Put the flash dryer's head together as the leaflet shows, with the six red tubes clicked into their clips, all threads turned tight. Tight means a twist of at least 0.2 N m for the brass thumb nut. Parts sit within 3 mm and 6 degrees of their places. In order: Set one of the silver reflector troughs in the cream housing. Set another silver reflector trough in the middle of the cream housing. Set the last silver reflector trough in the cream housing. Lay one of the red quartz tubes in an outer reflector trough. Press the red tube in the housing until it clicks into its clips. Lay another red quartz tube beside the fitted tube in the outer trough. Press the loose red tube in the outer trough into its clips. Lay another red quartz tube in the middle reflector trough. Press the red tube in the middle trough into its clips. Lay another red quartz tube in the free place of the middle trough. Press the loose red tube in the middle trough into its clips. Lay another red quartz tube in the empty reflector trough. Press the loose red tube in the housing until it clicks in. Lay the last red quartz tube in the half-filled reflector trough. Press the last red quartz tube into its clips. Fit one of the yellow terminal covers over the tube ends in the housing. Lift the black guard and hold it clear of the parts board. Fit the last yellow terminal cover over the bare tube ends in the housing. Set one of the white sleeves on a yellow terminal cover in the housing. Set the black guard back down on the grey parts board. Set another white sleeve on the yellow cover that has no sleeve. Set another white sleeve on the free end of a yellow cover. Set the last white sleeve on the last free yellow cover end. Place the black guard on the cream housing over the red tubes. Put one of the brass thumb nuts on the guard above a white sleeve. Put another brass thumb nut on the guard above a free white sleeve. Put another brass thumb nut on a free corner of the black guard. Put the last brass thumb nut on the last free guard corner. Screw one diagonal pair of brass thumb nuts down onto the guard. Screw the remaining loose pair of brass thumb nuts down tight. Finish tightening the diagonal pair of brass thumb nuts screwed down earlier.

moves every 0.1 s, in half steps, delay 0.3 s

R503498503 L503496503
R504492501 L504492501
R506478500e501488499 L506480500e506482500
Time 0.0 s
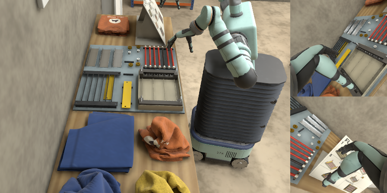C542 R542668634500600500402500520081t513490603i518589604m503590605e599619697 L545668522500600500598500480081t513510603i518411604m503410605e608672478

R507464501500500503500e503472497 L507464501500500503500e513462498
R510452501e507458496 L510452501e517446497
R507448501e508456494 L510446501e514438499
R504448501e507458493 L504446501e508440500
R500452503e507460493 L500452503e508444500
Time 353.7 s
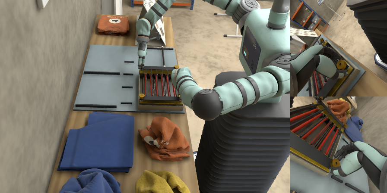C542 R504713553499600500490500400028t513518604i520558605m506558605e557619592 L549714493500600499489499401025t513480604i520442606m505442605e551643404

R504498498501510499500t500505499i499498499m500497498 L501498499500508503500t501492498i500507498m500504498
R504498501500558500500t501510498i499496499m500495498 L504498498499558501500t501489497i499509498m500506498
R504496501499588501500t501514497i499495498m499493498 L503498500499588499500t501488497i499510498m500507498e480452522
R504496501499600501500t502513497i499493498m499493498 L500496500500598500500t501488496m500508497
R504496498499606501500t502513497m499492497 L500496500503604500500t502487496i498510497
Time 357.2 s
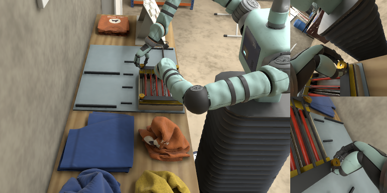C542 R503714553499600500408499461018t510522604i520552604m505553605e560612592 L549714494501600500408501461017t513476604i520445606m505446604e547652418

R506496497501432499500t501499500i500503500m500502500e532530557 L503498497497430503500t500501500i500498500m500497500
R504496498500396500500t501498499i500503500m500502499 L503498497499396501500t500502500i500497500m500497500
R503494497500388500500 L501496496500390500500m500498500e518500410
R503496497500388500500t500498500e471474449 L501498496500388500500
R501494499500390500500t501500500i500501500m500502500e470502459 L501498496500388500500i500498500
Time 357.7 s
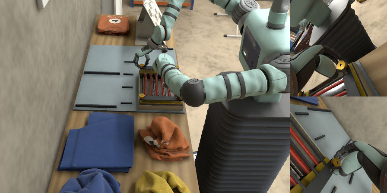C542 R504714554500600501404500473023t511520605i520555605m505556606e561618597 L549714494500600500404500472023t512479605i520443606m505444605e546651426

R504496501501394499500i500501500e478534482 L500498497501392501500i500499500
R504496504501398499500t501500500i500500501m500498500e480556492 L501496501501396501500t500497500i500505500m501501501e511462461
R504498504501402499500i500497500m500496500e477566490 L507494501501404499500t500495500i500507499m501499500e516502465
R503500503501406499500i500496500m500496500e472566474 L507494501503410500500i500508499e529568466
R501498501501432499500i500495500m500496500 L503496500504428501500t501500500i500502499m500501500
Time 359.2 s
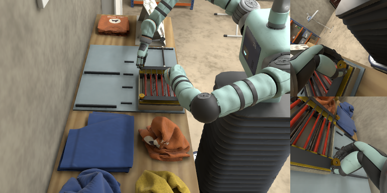C542 R504714553500600501438500422018t512522604i520552605m505553605e561616596 L549714494500600500438500421018t513476604i520445605m506445605e550651409

R501496499501610501500t501503500i500500499m500499500e484516485 L503496500500610500500t500498500i500501500m500501500
R504496498501582499500t501500500i500502500m500501500e490540507 L503496500499584501500t500501500i500499500m500499500
R507498498501500499500t501500500i500502500m500502500e516544548 L504496498499502501500t500501500i500499500m500498500
R506498497501426499500t501498499i500502500m500502499e529526551 L503498497499426501500t499501500i500498500m500497500
R504496498500394500500t500497500i500502500m500502499 L501498496499396501500
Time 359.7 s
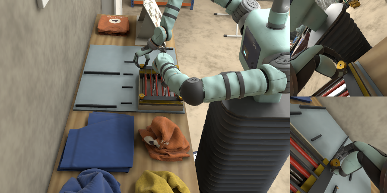C542 R503714553499600500400499501020t511521604i520552605m506554606e558613591 L549714494501600500400501500020t513477605i520444605m506444605e546652428

R503494497499388501500t500498500 L503496494499390501500m500499500
R503494497499388501500i500501500e471474449 L503500494500388500500t500501500i500499500e522494414
R501494499500390500500t500501500e470502459 L500500497501390501500
R504496501501392499500i500503500m500502500e474536478 L500498497501394501500
R504498501501398499500t500500501i500499501m500498501e478556491 L503498500500398500500t500496500i500504500m500502501e513472460
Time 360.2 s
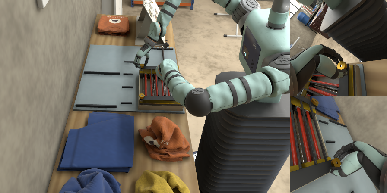C542 R503714553499600500424499435025t512518604i520555605m506557605e561615596 L549714494500600499425500434025t513479605i520442606m506442605e548652416

R503498503501402499500i500497501m500496501e477568490 L507498501500404500500t500494500i500501500m500499501e516510465
R502498504501406499500e472566474 L507496501503408500500e523556472
R503498503501434499500t500501500i500494500m500494500 L500494500504432501500t500496499i500503499m500502499
R504498498501472499500t500505499i499497499m500498499 L499494499501468501500t501491497i499506498m500506498
Rt501511498i499495498m499496498 Lt502485495i499509498m499508497
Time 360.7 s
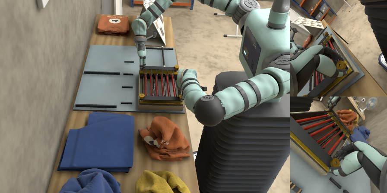C542 R504714554499600500512500401025t512518605i521555606m506555606e555623590 L549714494501600499510499401022t512477605i520443606m506442606e553648401

Rt501516496i498493497m499495497 L503496503t501485495i498510498m499507498
Rt502517495i498491497m499493497 Lt501489497i499508499m500505499
hold
R504496501500504500500t503514496i499490497 L503496500501502501500t502488496i499506498
R503496500499532501500t503510498i499492498m500494498 L503498500500532500500t501489497m500504499
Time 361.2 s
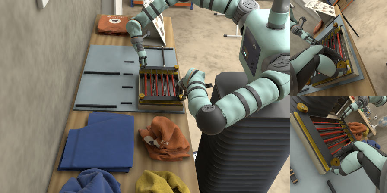C542 R504714554500600501532501405018t511522604i520553605m505553605e552628586 L549714494501600500532500405018t512476604i520445605m505445605e555654399

R504496498499570501500t503511498 L504498498499572499500
R506496500500592500500t503514496i498491497m500493497 L503498500500592500500e480456528
R503496500500600500500t503517495 L500498500501596501500t501489497i499507498m500506498
R504496498499604501500 L503496500500600500500t501486496i499508498m500506498
R503496497499606501500t503516496i499490497 L503496500501608499500t501485495m500506497
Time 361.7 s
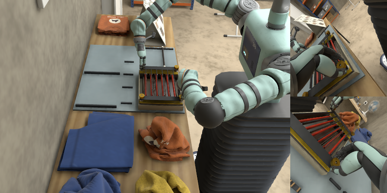C542 R504714554500600501499501400018t511522604i520553605m505552605e555626592 L549714493501600499498499400018t512475604i520444605m505444605e553648401

R501496496499610501500 L503496500501612499500i498508498
R503494494499612501500 L504496498500610500500
R503494497499612501500t503510498i499495499m500496499e480482460 L504496498500610500500t500491498i499505499m500504499
R503496497501612501500t501502500i499500500m500499500e482514481 L504496498500610500500t500498500i500501500m500501500
R506496497501576499500t501500500i500502500m500501500e493540513 L504496498501576501500t500501500i501499500m500499500
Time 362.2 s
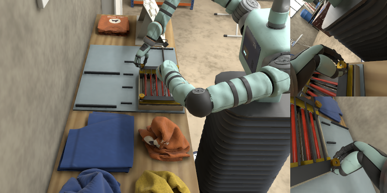C542 R503714553499600500416500446018t510521604i520551605m505552605e560614594 L549714494501600500416501446018t513475604i520445605m505445605e548651414

R507496496501490499500t501500500i500503500m500502500e517542549 L501496499499492501500t500501500i501498500m500498500
R506496497501422499500t501499500i500503500m500502500e530524550 L503498497497422503500i500497500m500497500
R504496498500394500500t501498500i500503500m500502500 L504498496499394501500t499502500i500497500m500497500
R503496497499390501500i500503500m500503500 L501498496500390500500m500499500e518500410
R503494497499390501500m500502499e471480451 L501498496500390500500t500501499
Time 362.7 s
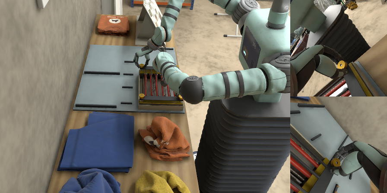C542 R504714553500600501401500488022t510520605i520554606m505555605e560617595 L549714494501600500401501488022t513478605i521443606m505443605e545651429

R501494499500392500500i500503500m500502500e473506464 L501498496500392500500
R504496501501396499500t501501500e480538487 L500498497501394501500
R506498503501400499500t502503500i500495500m501497501e479560494 L503498500501398501500t500497500i499505499m500502500e511472461
R503498503501404499500m501495500e477568487 L507496501501406499500i499506500m500504501e519518465
R503498503501410499500i500494500m500494500 L507496501501410499500t500497501
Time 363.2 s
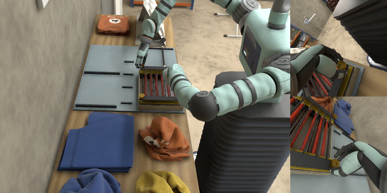C542 R503713553498600500459500409028t511518605i520559606m505558605e558615592 L549714493500600499459499409026t513480604i521441606m505441605e550648408

R504498501501438499500i500493500m500494500e476542470 L501496499503434500500t500496500i500505500m500505500
Rt500505499i499496499m500497499 Lt501497499i500502499m500503498
R506498500501524499500t501511497i499493497m500496497 L501498499499524501500t501491497i499505498m500505497
R504498501500566500500t501517495i498492496m500494496 L503500500499568501500t501486495i498508497m500508496e484452515
R504496501500590500500t502517495i499492497m499493497 L500498500500588500500m500509497
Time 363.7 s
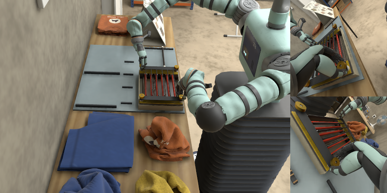C542 R504714554499600500531500405020t513520605i521554607m505553606e553628588 L549714494501600501531500405020t513477605i521445606m505444606e554652400

R504496498499598501500t503515496i498491497 L499496499500592500500
R504496496499600501500 L500496500501596501500
R504494496497604500500m500493497 L500496500503604500500
R503494494497610500500t504515496 L501496499501610499500t499487496
R501494496497614500500 L503496500501612499500
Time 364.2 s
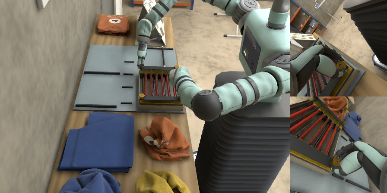C542 R504714554499600501465501406017t511523604i520553605m505553605e559622596 L549714494500600499466499406018t514475604i520445605m505444605e551645404

R501494496499614501500t503512497i499495498m500496498e482474458 L503496500501612499500t499491498i499505499m500505498
R503494497501612501500t501504499i500499500m500499500e484508479 L503496500500612500500t500497500i500501500m500501500
R506496497501592499500t501501500i500502501m500502501e490536507 L503496500500590500500t500500499i500499500m500499500
R508498497501510499500t501501500i500503501m500503501e517548546 L501496499500510500500t500500499i500498500m500498500
R507498498501432499500t502500500i500504500m500503500e530526558 L501496499499432501500t499501500i500498500m500497500
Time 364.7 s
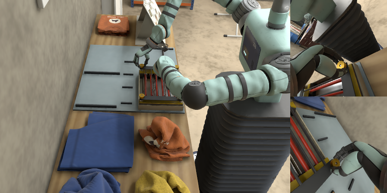C542 R503714553499600500400499491019t510520604i519551605m505551604e558612590 L549714494501600500400501491019t514477604i520446605m505445605e545650428

R506496500500398500500t501499500i500504500m500503500 L503496497499398501500i500498500
R506494497500392500500t500498500i500503500 L503496497500390500500t500501500e517500412
R504494498500390500500m500502500e474472451 L503498497501388499500
R503494500500392500500e472500460 L500498497503392500500
R506496503500396497500e477530478 L499498499501398501500i500499500m500499500
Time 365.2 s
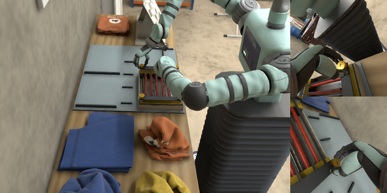C542 R503714553499600501412500453025t511519605i519556605m505556605e562617598 L549714494500600499412499453024t514479604i520443605m505442605e546651421

R507496504500402497500t502504500i501498500m500499500e478552491 L501498499500402500500t499501501i500502500m500502500
R507498504501408499500t502503500i501495500m500495500e480562492 L506496500501408499500t499497501i499500500m500505500e513492468
R504498504501412499500i500495500e477564481 L509496503501412499500e526564464
R503498500501428499500i500494500m500495500 L501496501501424501500t499495500m500501500e526582475
R504498498501462499500t500504499i499497499m500499499 L497496497501458501500t500498499i500501500m500502499
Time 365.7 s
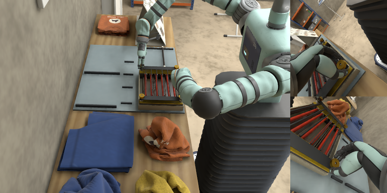C542 R504714553499600500491500400025t512519605i520556605m505557605e556619591 L549714493500600499489499401025t514479604i521442605m505442605e550643405

R506498500501506499500t501510498i499495498m500497498 L500498497501504501500t501492498i500504499m500505498
R506498503500552500500t501515496i499493497m500496497 L504498501499554501500t501489497i500506499m499507498
R504496501500586500500t502517495i499492497m500494497 L503498503499586501500i499507498m499508497e478450523
R504496501500600500500t503516496i499491498 L500498500500596500500
R504494498499602501500i498491497m500493498 L500496500500598500500t501487496i499507498m500507497
